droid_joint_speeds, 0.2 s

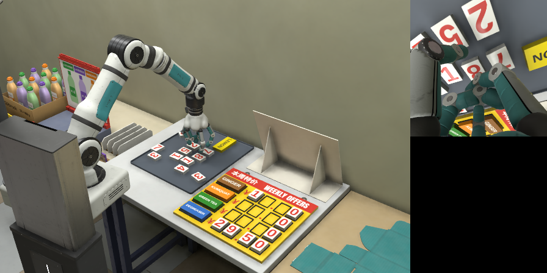R joints 10 37 98 0 46 82, 607 -99 59, -2 0 -100, -3 -100 0, 65, tips 0 -36 147, -14 4 118, 25 35 147, -25 35 147, 20 7 91. Torso joints 666. Base. Camera -870 -1069 1173, 72 45 -52, 51 -86 -4

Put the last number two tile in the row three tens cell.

[-0.20, 0.23, -0.36, 0.05, 0.09, 0.75, 0.58, 0.000, 0.000, 0.000, 0.000, 0.000, 0.000, 0.000, 0.000, 0.000, 0.000, 0.000, 0.000, 0.000, 0.000, 0.000, 0.000, 0.000, 0.000, 0.00]
